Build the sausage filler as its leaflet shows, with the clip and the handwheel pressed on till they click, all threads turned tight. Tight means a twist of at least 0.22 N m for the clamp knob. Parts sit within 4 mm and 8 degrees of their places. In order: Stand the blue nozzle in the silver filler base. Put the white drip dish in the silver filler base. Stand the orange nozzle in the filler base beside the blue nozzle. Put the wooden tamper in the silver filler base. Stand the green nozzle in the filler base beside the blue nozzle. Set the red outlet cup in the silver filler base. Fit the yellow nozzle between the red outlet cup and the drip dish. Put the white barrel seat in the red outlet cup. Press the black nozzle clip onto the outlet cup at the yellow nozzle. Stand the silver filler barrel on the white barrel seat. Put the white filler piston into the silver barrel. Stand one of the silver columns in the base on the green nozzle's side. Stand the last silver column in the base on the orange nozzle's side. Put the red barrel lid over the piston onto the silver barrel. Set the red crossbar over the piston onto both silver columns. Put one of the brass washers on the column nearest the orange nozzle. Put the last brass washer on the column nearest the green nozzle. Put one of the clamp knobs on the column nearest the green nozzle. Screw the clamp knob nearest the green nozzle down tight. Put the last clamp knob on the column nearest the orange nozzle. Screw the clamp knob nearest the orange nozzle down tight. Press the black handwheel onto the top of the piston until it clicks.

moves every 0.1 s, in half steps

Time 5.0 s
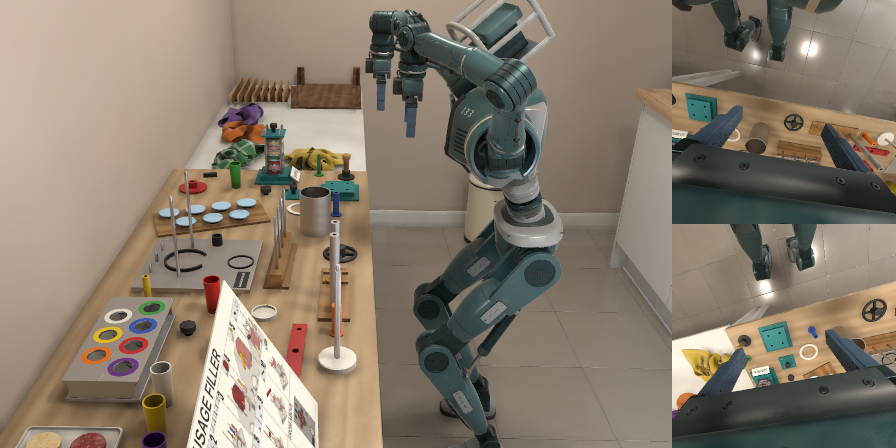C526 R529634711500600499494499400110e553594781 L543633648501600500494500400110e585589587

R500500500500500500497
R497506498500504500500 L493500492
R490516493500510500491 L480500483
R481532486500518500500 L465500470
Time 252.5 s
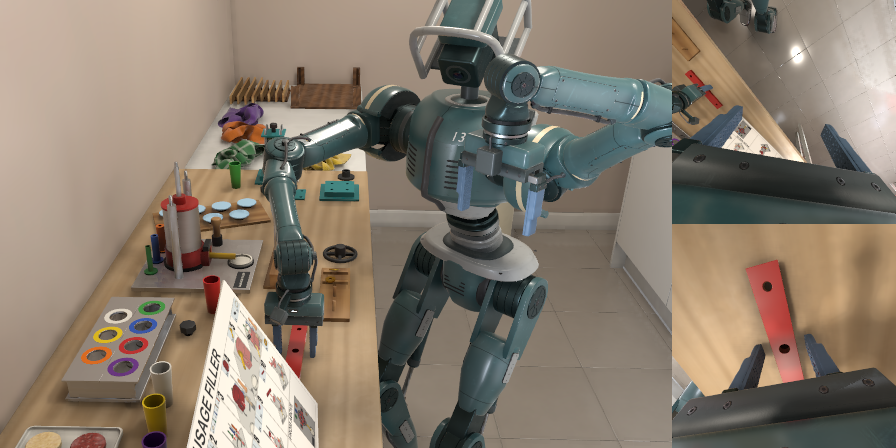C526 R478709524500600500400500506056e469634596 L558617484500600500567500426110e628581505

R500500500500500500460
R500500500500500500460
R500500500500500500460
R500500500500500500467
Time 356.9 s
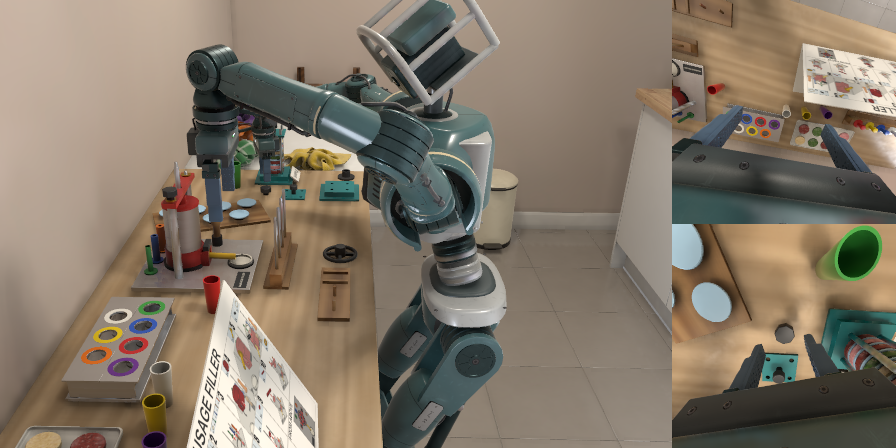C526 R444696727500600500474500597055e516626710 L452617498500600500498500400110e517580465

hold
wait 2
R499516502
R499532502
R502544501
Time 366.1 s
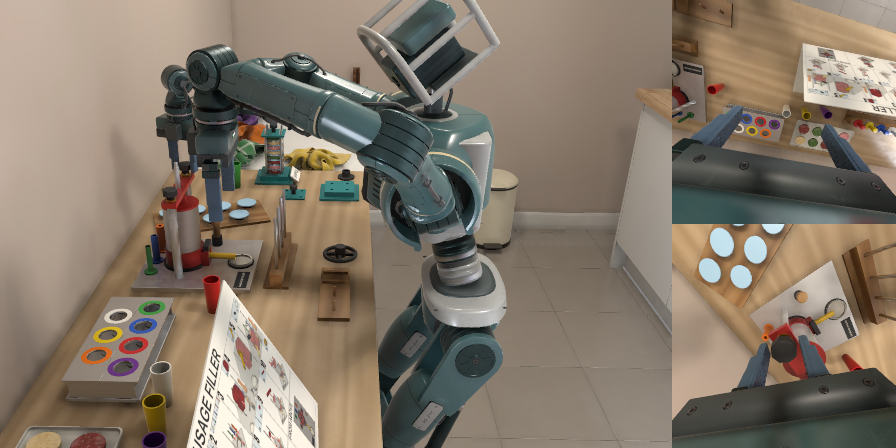C526 R406653632499600500596501474041e474603666 L452617498500600500498500400110e517580465

R500500500500394500500
R500500500500392500500
R500500500502394501500
R500500500502394501500
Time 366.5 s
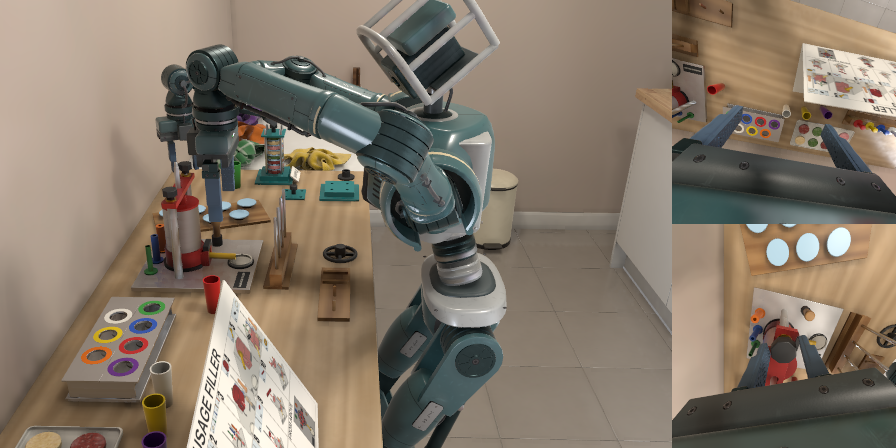C526 R406653633499600499587501549041e473605667 L452617498500600500498500400110e517580465

R500500500500392500500
R500500500500396500500
R500500500502396501500
R500500500502394501500
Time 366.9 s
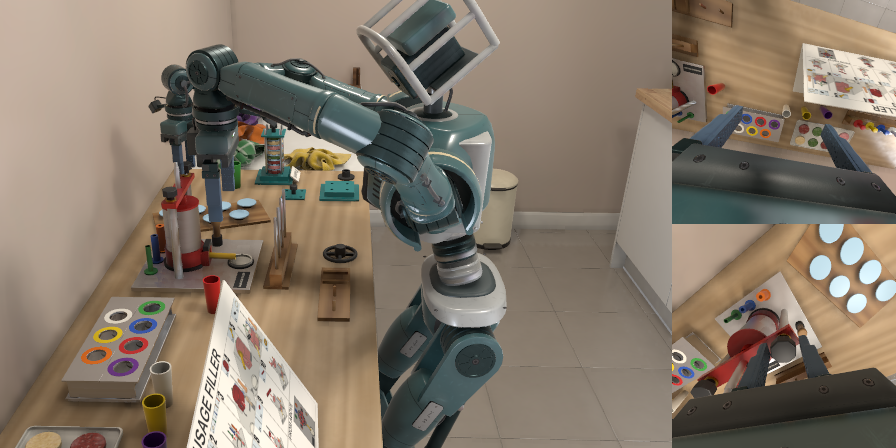C526 R406653633499600499526501597041e473607667 L452617498500600500498500400110e517580465

R500500500500394500500
R500500500500392500500
R500502500502394501500
R500500500502394501500e498500499
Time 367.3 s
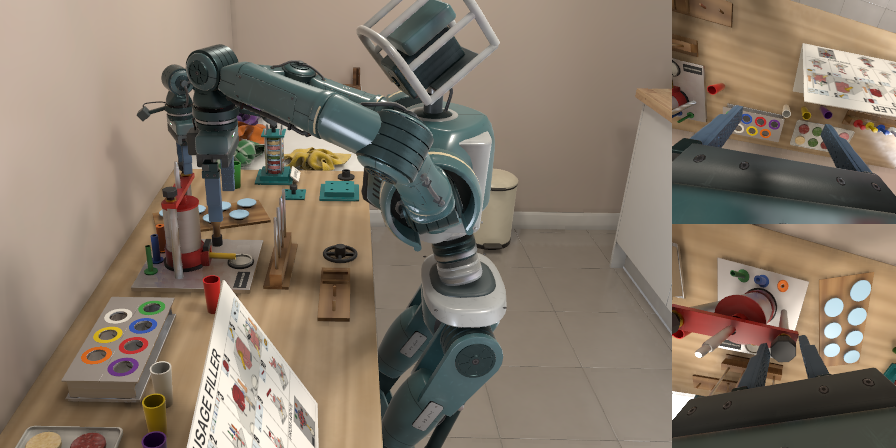C526 R406653633498600499450500587041e473608668 L452617498500600500498500400110e517580465

R500500500501394498500
R500498500501394498500
R498500499500394500500
R500500500500396500500
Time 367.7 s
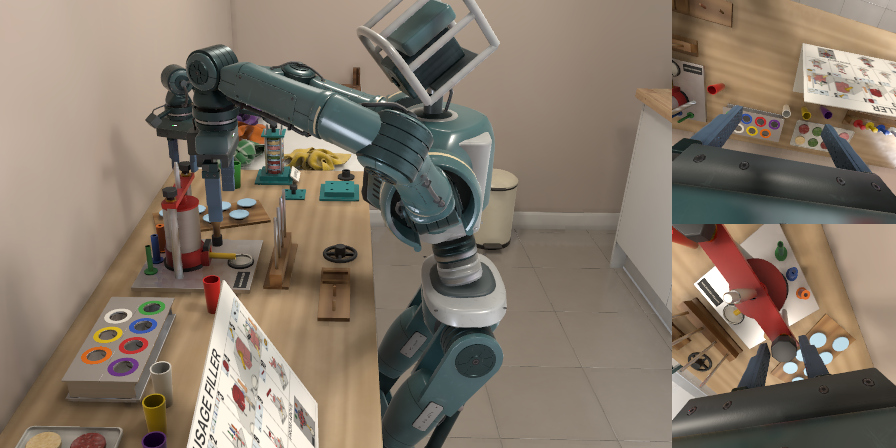C526 R406653632499600499403499526041e473609667 L452617498500600500498500400110e517580465

R500500500502394501500
R500500500502392501500
R500502500500396500500
R500500500500396500500
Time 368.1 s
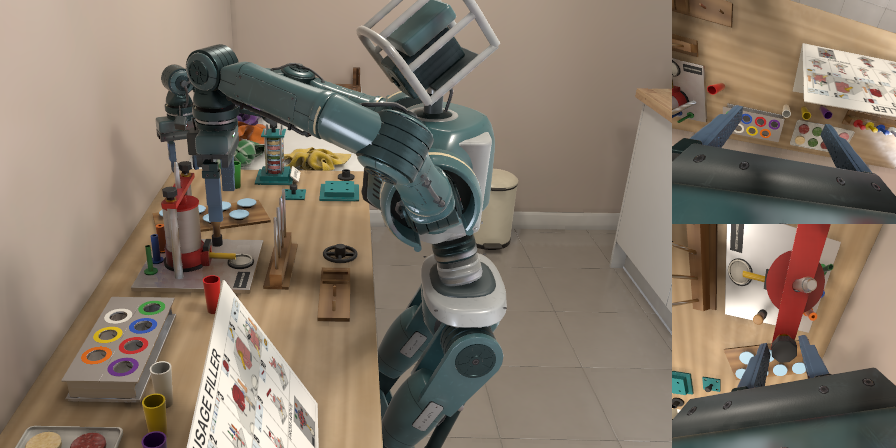C526 R406653632499600499414499450041e472610668 L452617498500600500498500400110e517580465

R500500500500396500500
R500500500503394500500
R500500500503392500500e501496498
R500500500500400500500
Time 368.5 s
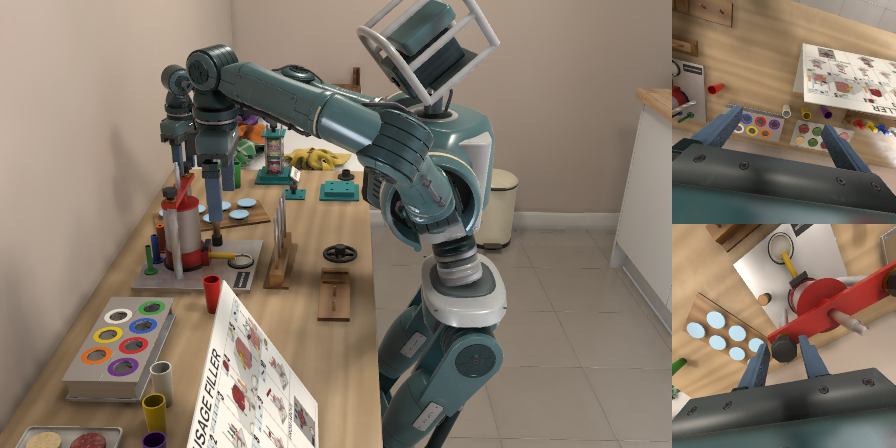C526 R406653632499600500475500403041e472611668 L452617498500600500498500400110e517580465

R500500500500438500500
hold
hold
hold
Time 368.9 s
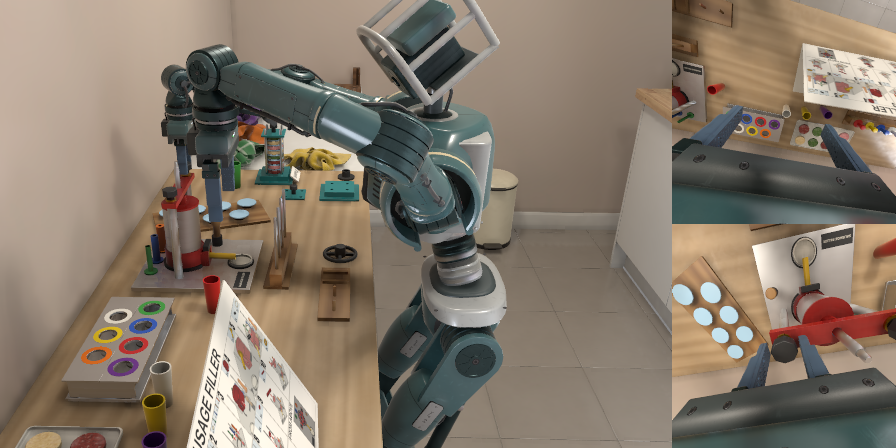C526 R406653633499600500502500400041e472611668 L452617498500600500498500400110e517580465

R500500500500500500460
hold
hold
hold
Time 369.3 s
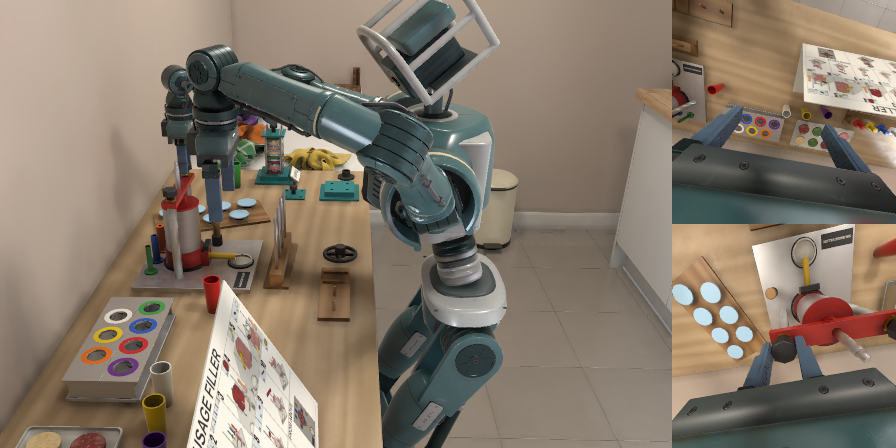C526 R406653632499600500502500400031e472611668 L452617498500600500498500400110e517580465

R500500500500524500500
R500500500500566500500
R500500500500596500500
R500500500497604500500
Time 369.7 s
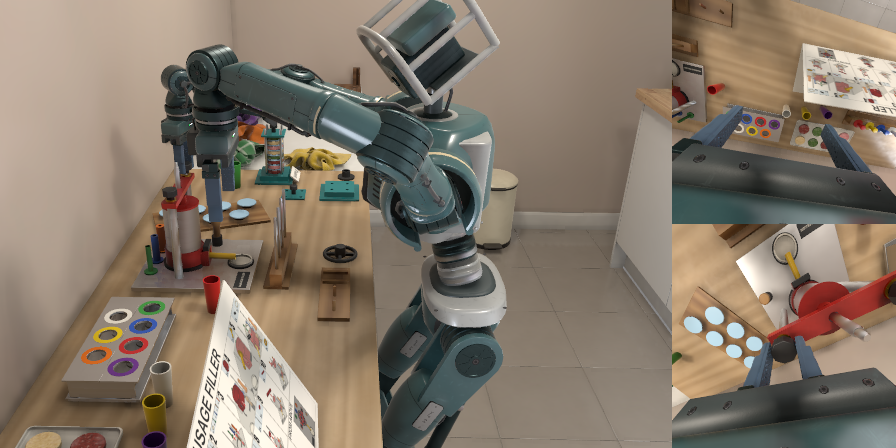C526 R406653632499600500462500407031e472611667 L452617498500600500498500400110e517580465

R500500500497606500500
R500500500497606500500
R500500500499606502500
R500500500499606502500
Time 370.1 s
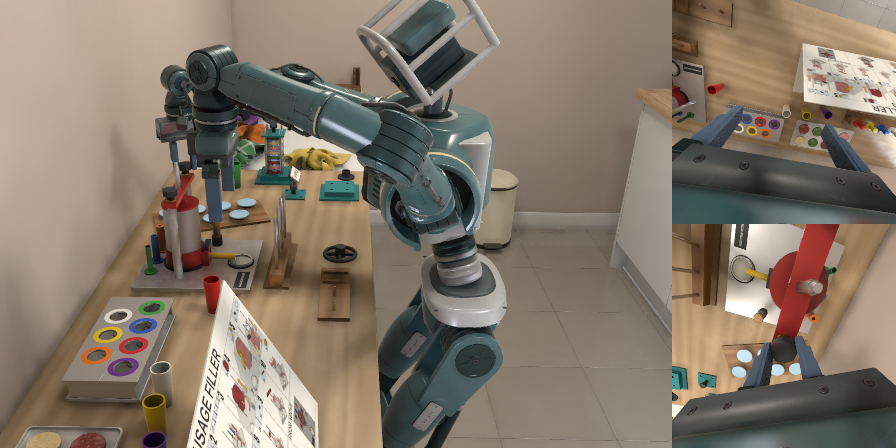C526 R406654632499600500408499462031e472610667 L452617498500600500498500400110e517580465

R500500500499604502500e504488501
R500500500499606502500
R500500500499606502500
R502500501499604502500
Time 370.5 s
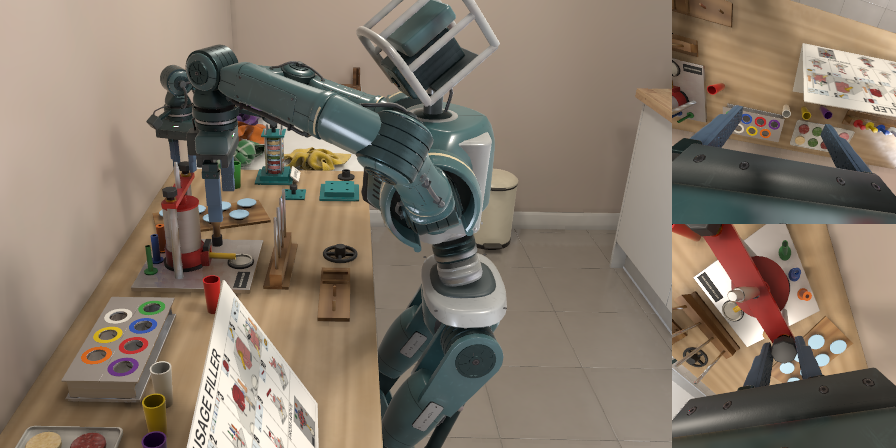C526 R406654632500600500408500538031e472608667 L452617498500600500498500400110e517580465

R502500501499604502500
R502500501499606502500
R502500501499608502500
R502500501500606500500
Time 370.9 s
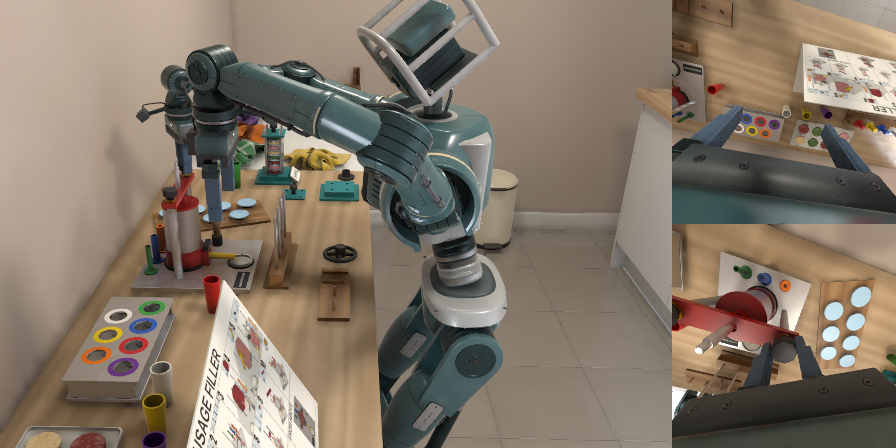C526 R406654632499600499461500592031e473608667 L452617498500600500498500400110e517580465

R502500501500606500500
R502500501500606500500
R502500501500606500500
R502500501500606500500
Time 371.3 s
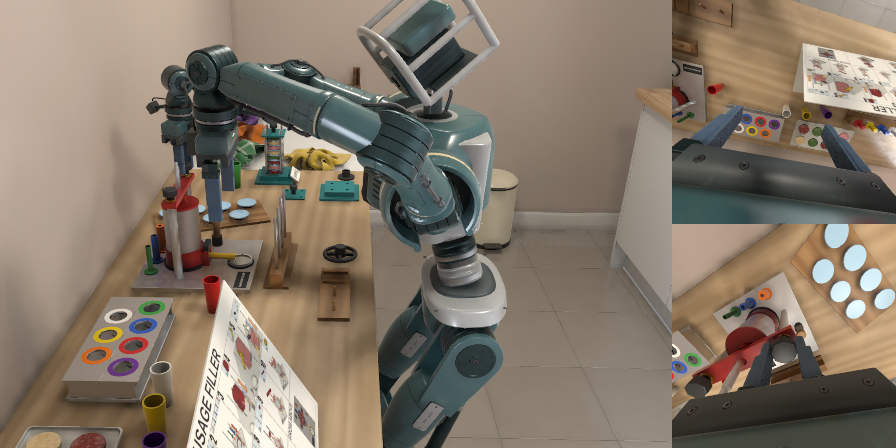C526 R406654632499600500538501593031e473607667 L452617498500600500498500400110e517580465

R502500501500606500500e504486498
R500500500498608499500
R500500500497606500500
R500500500499606502500
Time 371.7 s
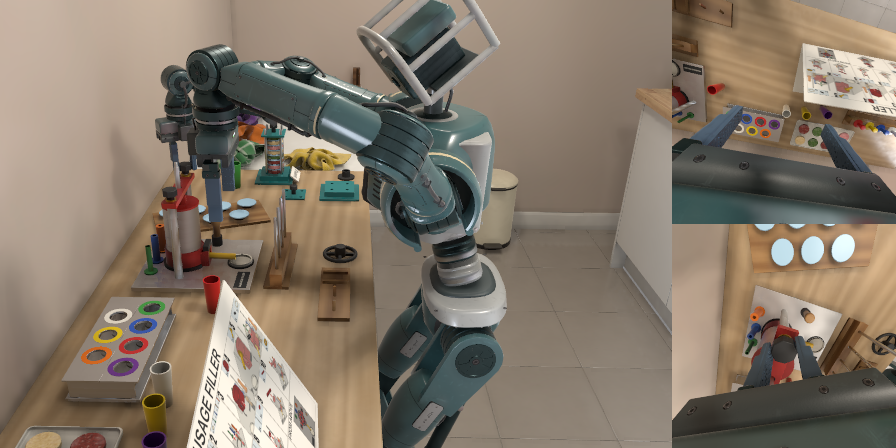C526 R406654633499600500592501540031e473605666 L452617498500600500498500400110e517580465

R500500500499606502500
R500500500499606502500
R500500500499606502500
R500500500499604502500
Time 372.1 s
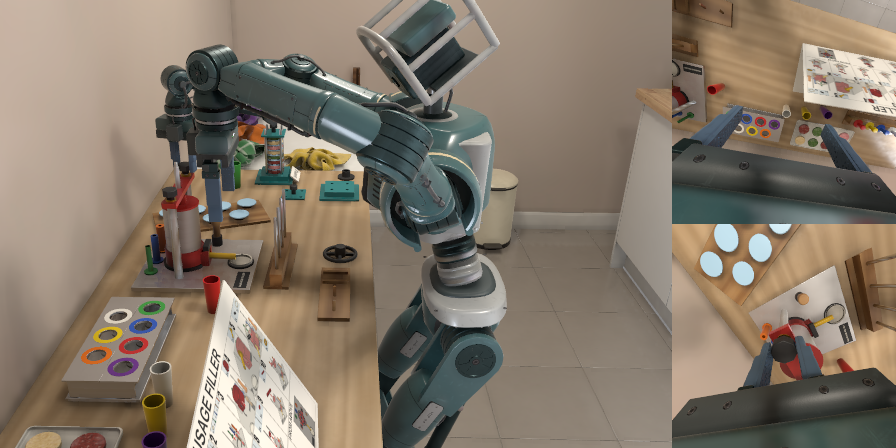C526 R406654633499600500593501463031e474603666 L452617498500600500498500400110e517580465

R500500500499582502510
R500500500499542502500
hold
hold
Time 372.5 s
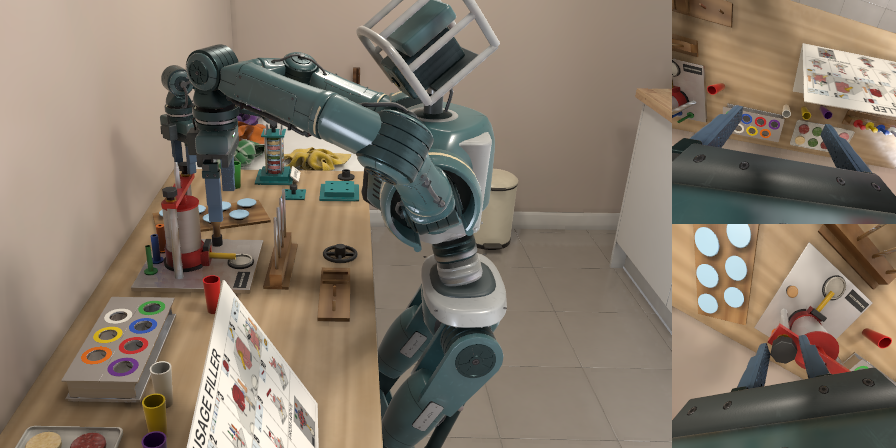C526 R406654632499600500573501431041e474603666 L452617498500600500498500400110e517580465

R500500500500476500500
R500500500500436500500
R500500500500406500500
R500500500502396501500
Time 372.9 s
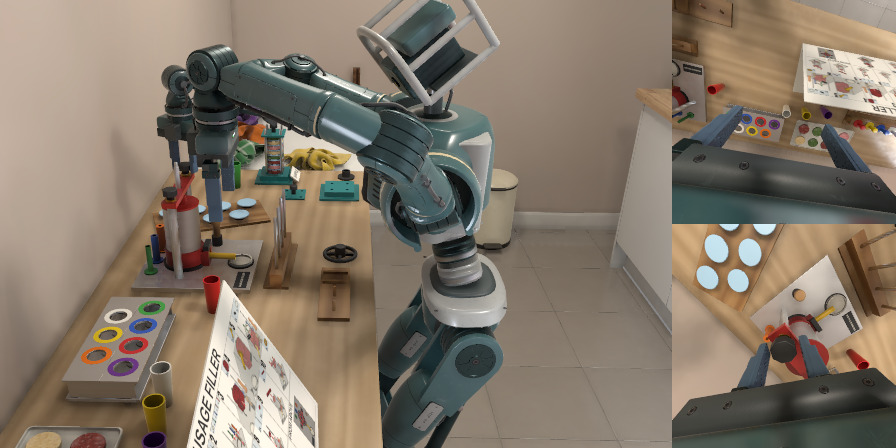C526 R406654632499600499594501466041e474604667 L452617498500600500498500400110e517580465

R500502500502394501500
R500500500501394498500
R500500500501394498500e500500497
R500500500502394501500
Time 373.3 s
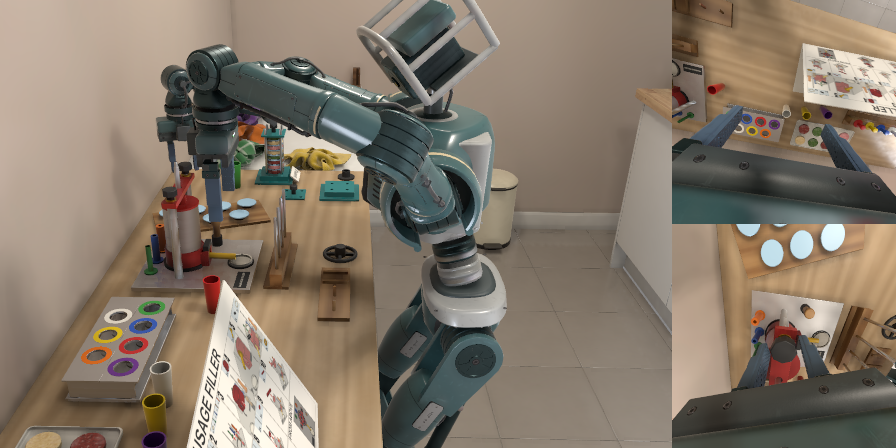C526 R406654633499600500591501542041e473605667 L452617498500600500498500400110e517580465

R500500500502392501500
R500500500500394500500
R500500500500394500500
R500500500500396500500
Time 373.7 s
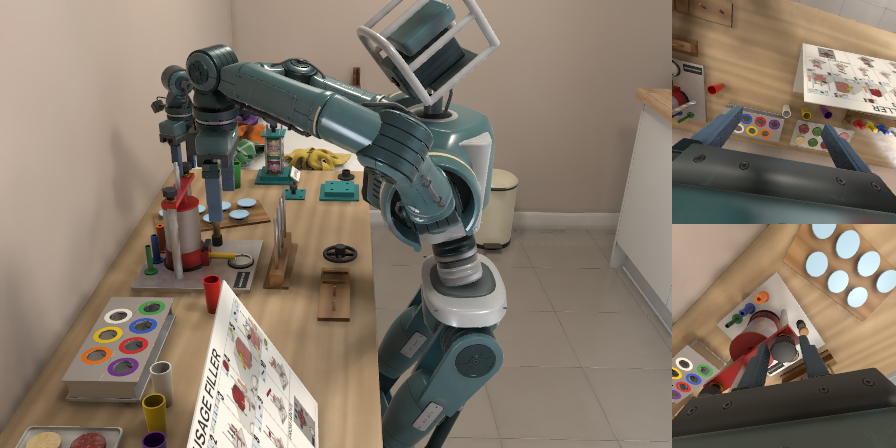C526 R406654633499600500534501594041e473606667 L452617498500600500498500400110e517580465

R500500500500394500500
R500500500502394501500
R500500500502392501500
R500500500500392500500
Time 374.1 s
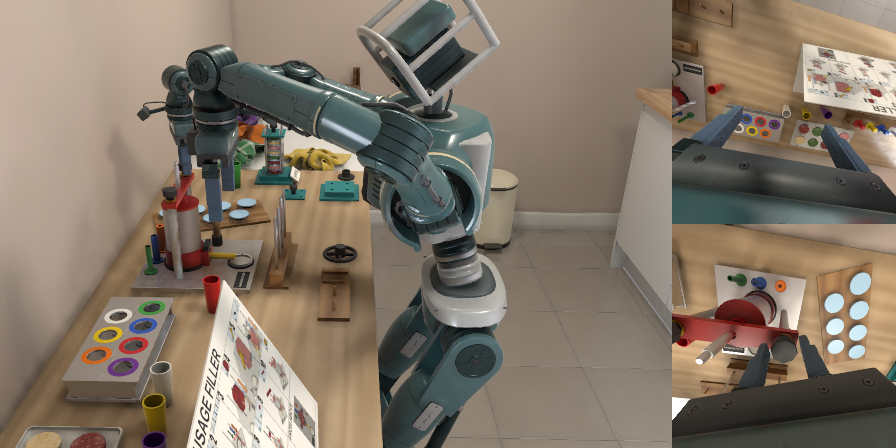C526 R406654632498600500457500590041e473608668 L452617498500600500498500400110e517580465

R499500502501396498500
R500500500500394500500
R500500500500392500500
R500500500502394501500
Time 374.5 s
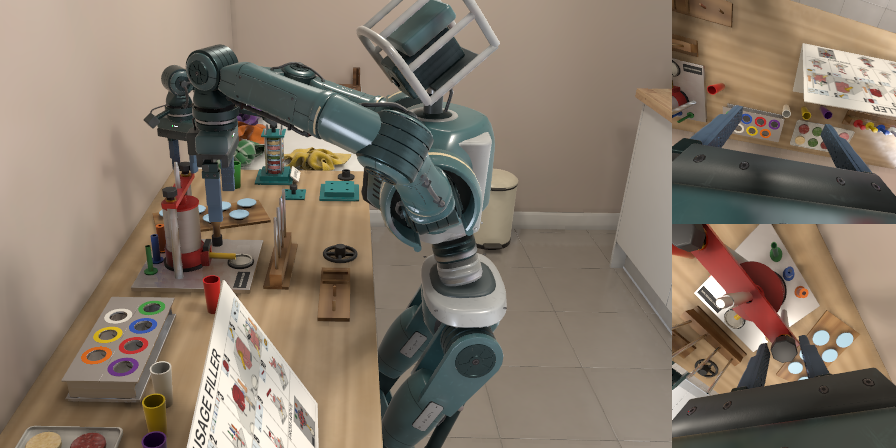C526 R406654633499600499406499534041e473610668 L452617498500600500498500400110e517580465

R500500500502396501500
R500500500500396500500e500498500
R500500500501394498500
R500500500502394501500
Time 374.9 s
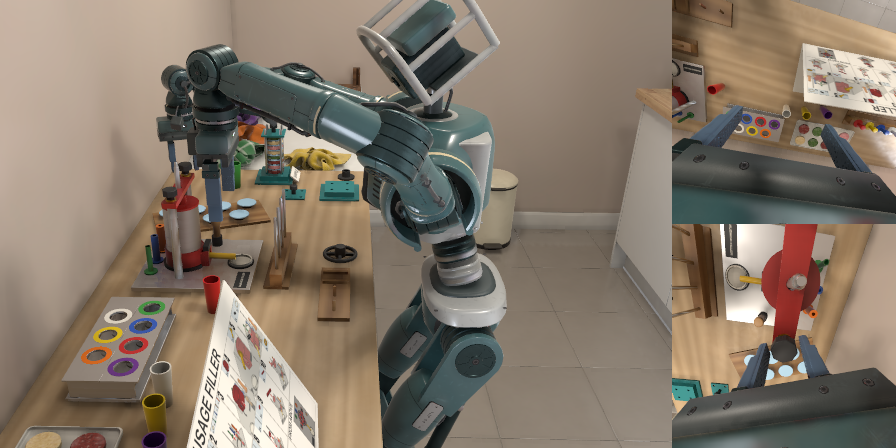C526 R406654633499600499409499458041e472610668 L452617498500600500498500400110e517580465

R500500500502394501500
R499500502500392500500
R500500500501394498500
R500500500501394498500
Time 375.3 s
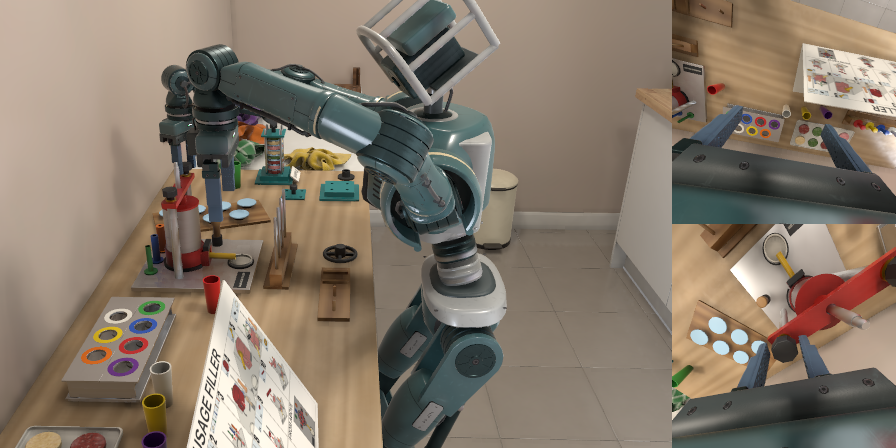C526 R406654633499600500466499406041e472611668 L452617498500600500498500400110e517580465

R500500500500418500500
R500500500500458500500
hold
hold
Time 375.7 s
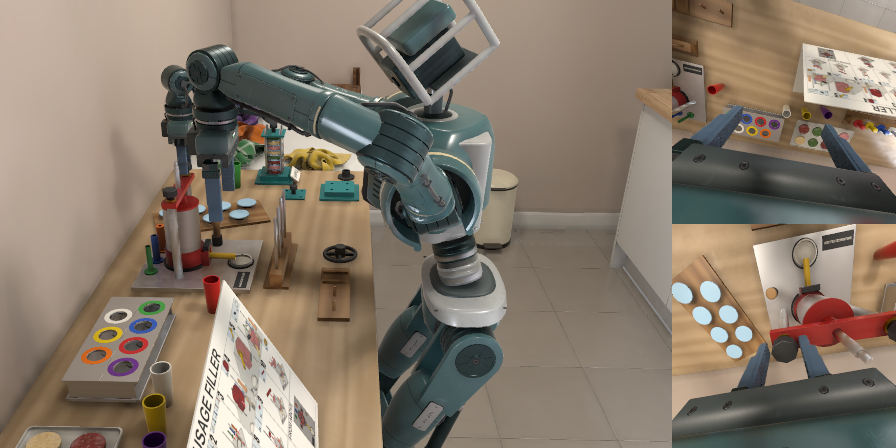C526 R406654633499600499503499400041e472611668 L452617498500600500498500400110e517580465

R500500500500502500460
R500500500500500500460
R500500500500500500460
hold
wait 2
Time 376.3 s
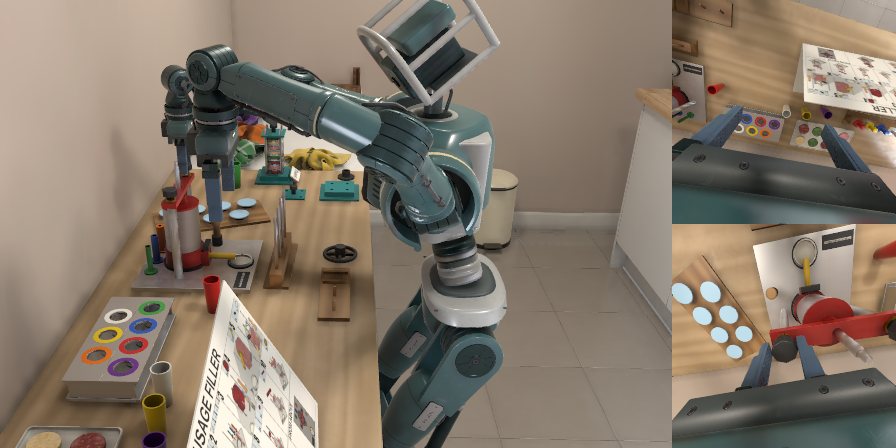C526 R406654632499600499503499400033e472611668 L452617498500600500498500400110e517580465

R500500500500500500465
hold
R500500500500508500500
R500500500500544500500
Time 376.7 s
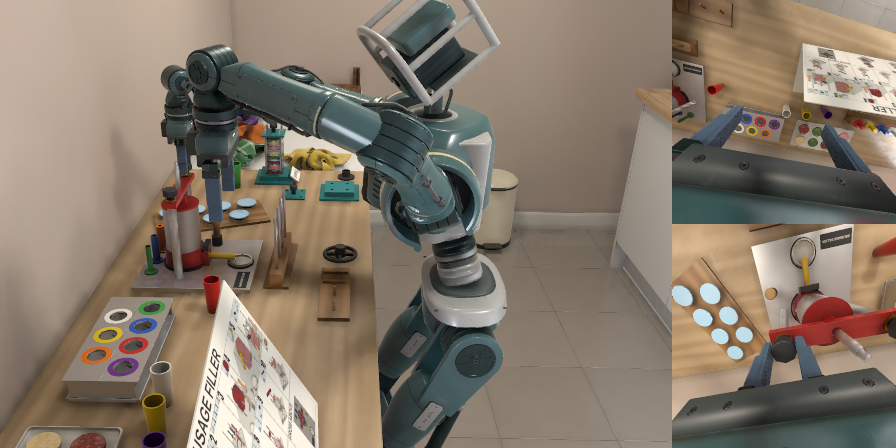C526 R406654632499600499497499400031e472611668 L452617498500600500498500400110e517580465

R500500500500582500500
R500500500500602500500
R500500500500606500500e503490500
R500500500499606502500
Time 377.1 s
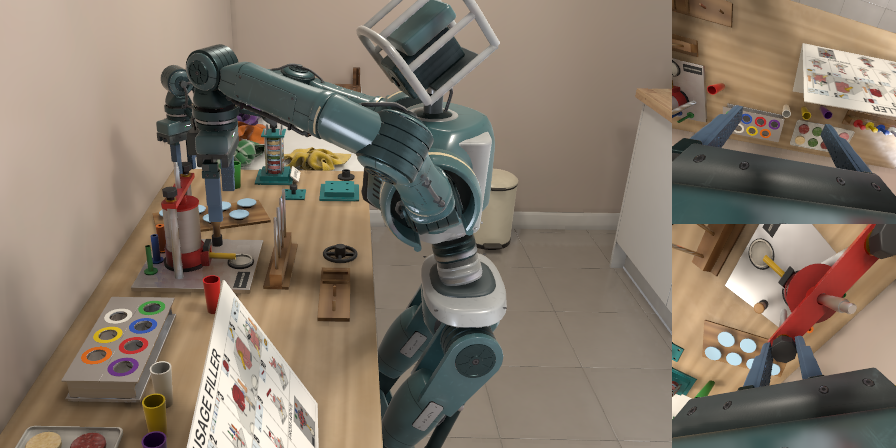C526 R406654632499600500430499429031e472610667 L452617498500600500498500400110e517580465

R500500500499604502500
R500500500499606502500
R500500500499608502500
R500500500499608502500
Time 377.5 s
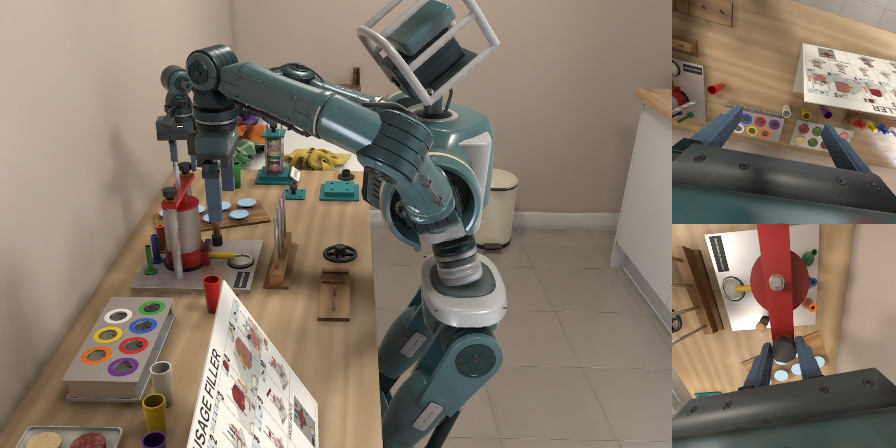C526 R406654632499600500400499498031e472610667 L452617498500600500498500400110e517580465

R500500500499608502500
R500500500499608502500
R500502500499606502500
R500500500499606502500e503492502
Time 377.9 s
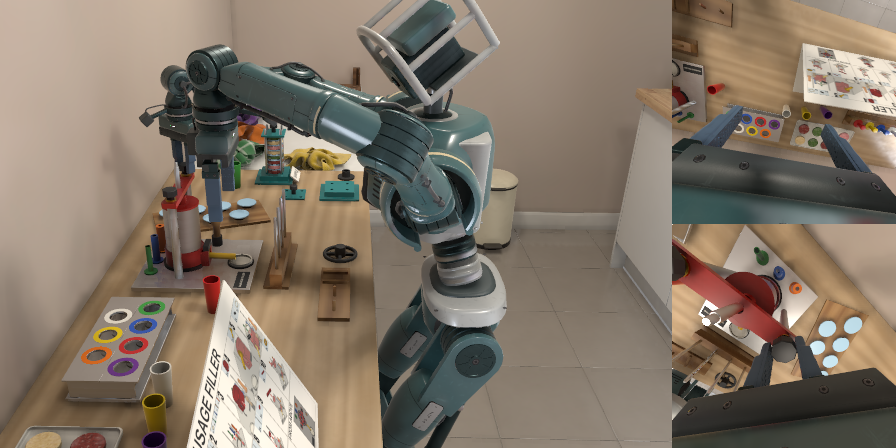C526 R406654632499600500429500570031e472609667 L452617498500600500498500400110e517580465

R500500500499606502500
R500500500499606502500
R500502500499606502500
R500502500499604502500
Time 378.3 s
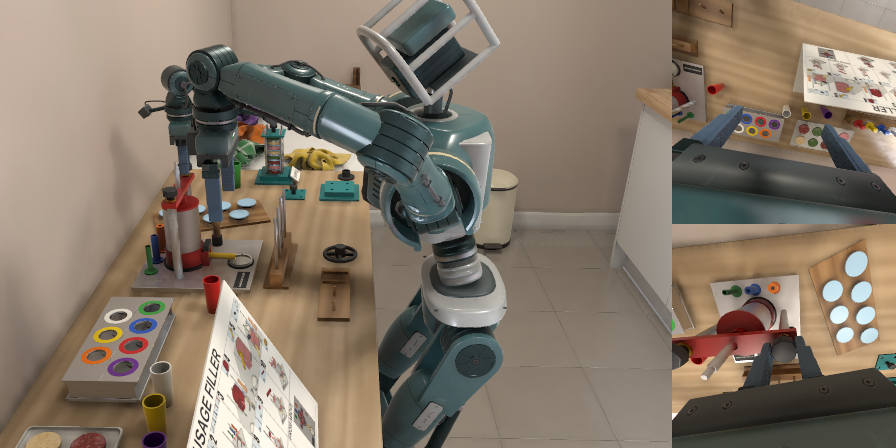C526 R406654632499600500499500600031e473608667 L452617498500600500498500400110e517580465

R500502500500606500500e504490498
R500502500498608499500
R500502500497608500500
R500502500499606502500
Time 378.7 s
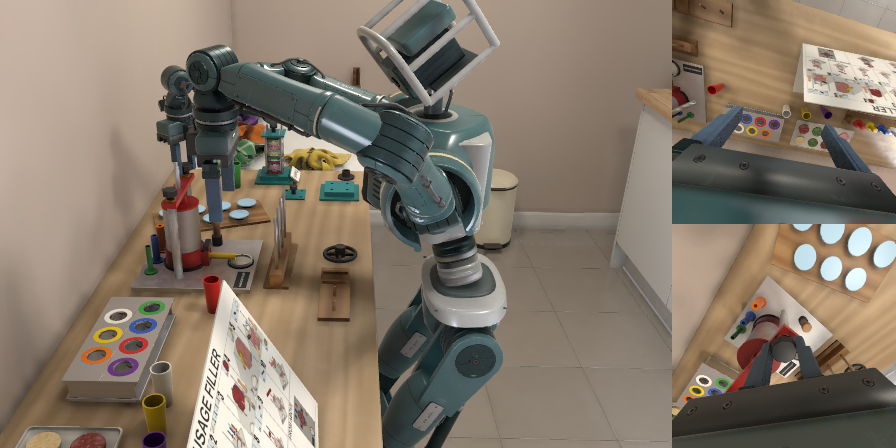C526 R406654632499600500570501572031e473606667 L452617498500600500498500400110e517580465

R500502500497606500500
R500502500497606500500
R500502500499608502500
R500502500499608502500
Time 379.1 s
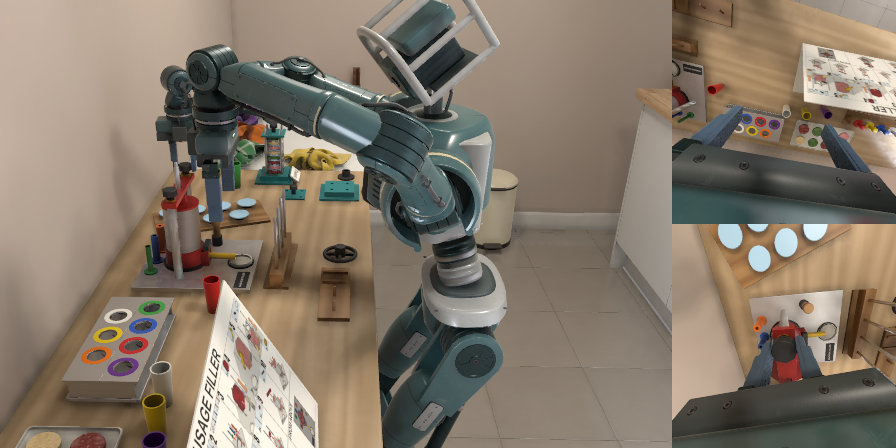C526 R406654632499600500600501501031e473605666 L452617498500600500498500400110e517580465

R500502500499606502500
R500502500499606502500e506486502
R500502500499598502510
R500502500499562502500
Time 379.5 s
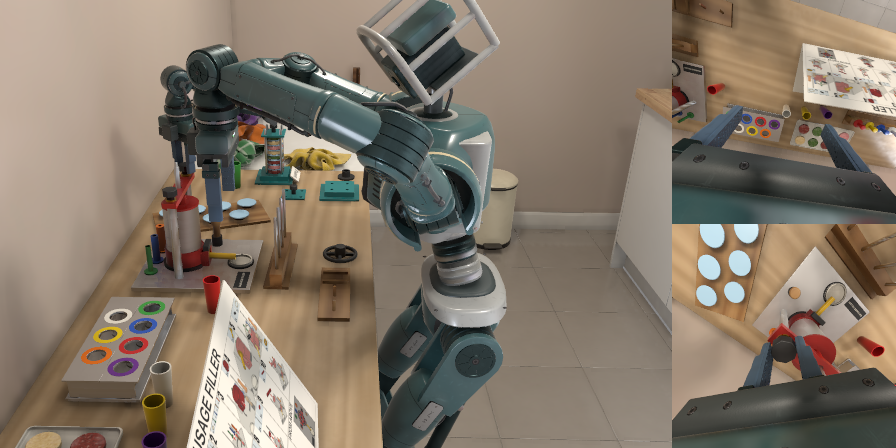C526 R406654632500600500575500434036e474603666 L452617498500600500498500400110e517580465

hold
R499498502500504503500
R500498500502494501500
R500498500500456500500
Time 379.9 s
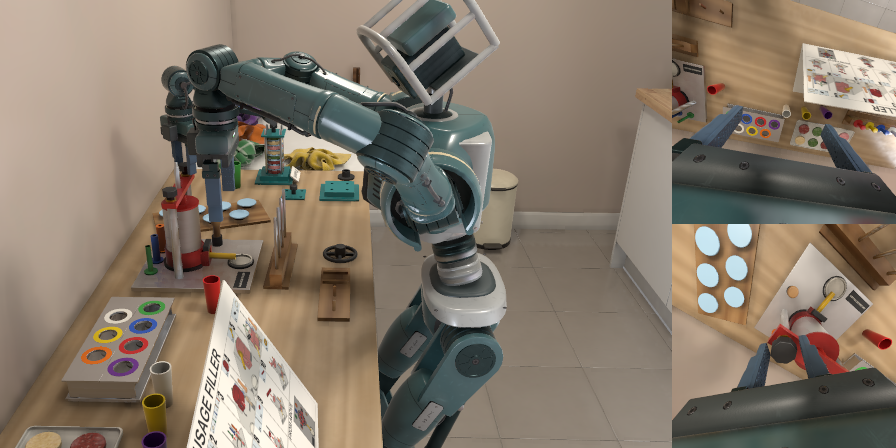C526 R406654632499600500576501435041e474602666 L452617498500600500498500400110e517580465

R500500500500416500500
R499500502500398500500
R500500500500394500500
R500500500500396500500
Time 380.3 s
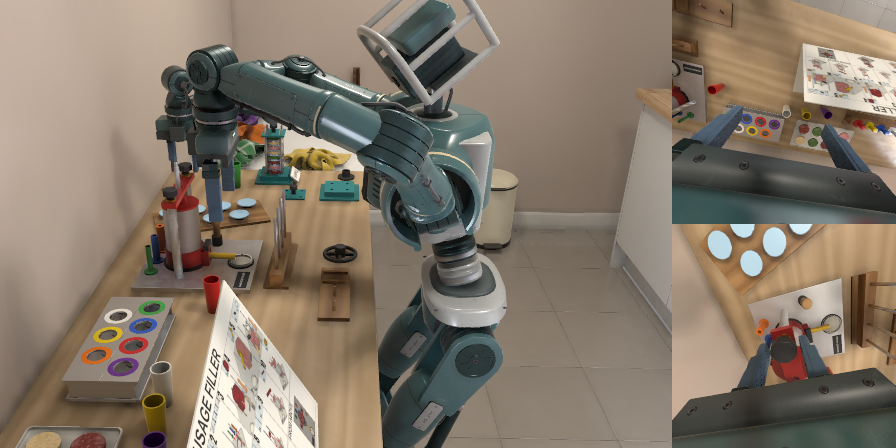C526 R406654632499600499600501503041e474604667 L452617498500600500498500400110e517580465

R500500500502394501500
R500500500502392501500
R500502500502392501500
R500500500500394500500
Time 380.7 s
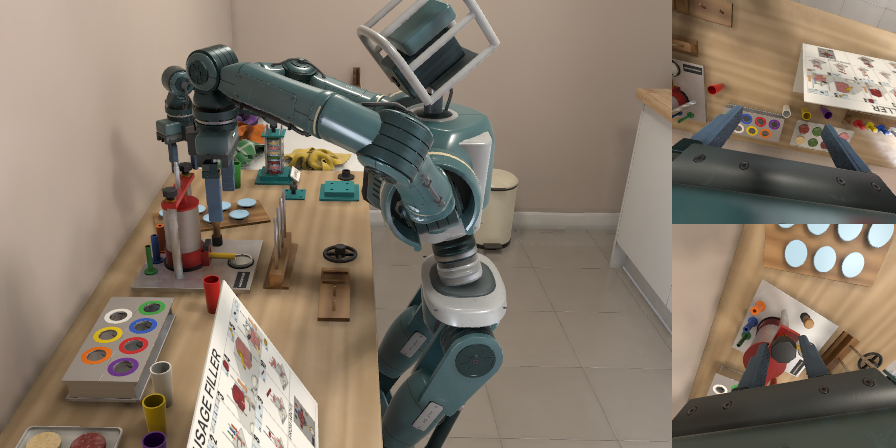C526 R406654633498600500568501573041e473606667 L452617498500600500498500400110e517580465

R500500500501392498500
R500500500502394501500
R500500500500396500500
R500500500500396500500
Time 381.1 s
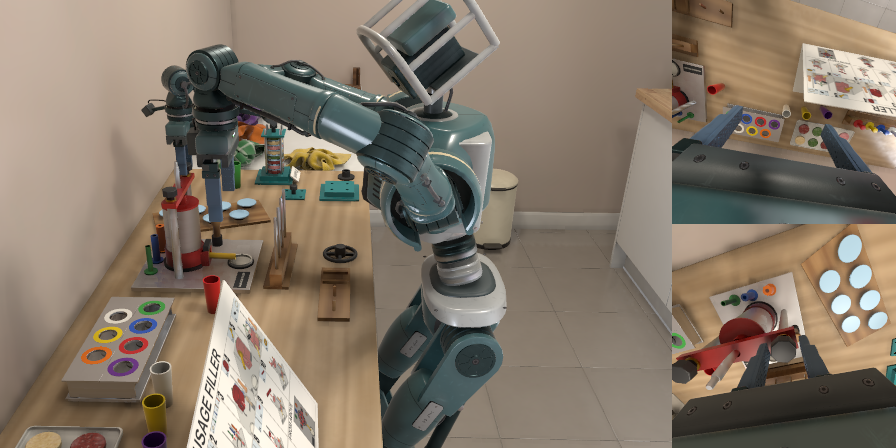C526 R406654633499600499497501600041e473608668 L452617498500600500498500400110e517580465

R500500500500392500500
R500500500502394501500e500498500
R500500500502394501500
R500500500500394500500
